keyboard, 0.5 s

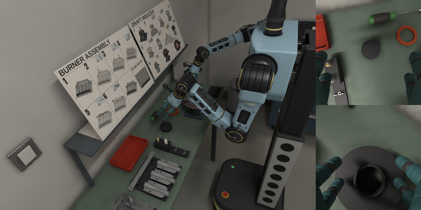R 100 800 1234, -49 87 -11, -22 0 98, 75, tips 19 -45 131, 19 46 131, -19 47 131, -19 -47 131. L -29 691 835, -38 87 33, 65 -1 76, 112, tips 19 66 131, 19 -66 131, -19 -66 131, -19 65 131. Base. Camera 876, -8 62 78, 99 13 0

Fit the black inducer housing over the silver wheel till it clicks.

R> d1 f3 x3 thumb 0 0 1 index 0 -1 0 middle 0 -1 0 ring 0 2 0
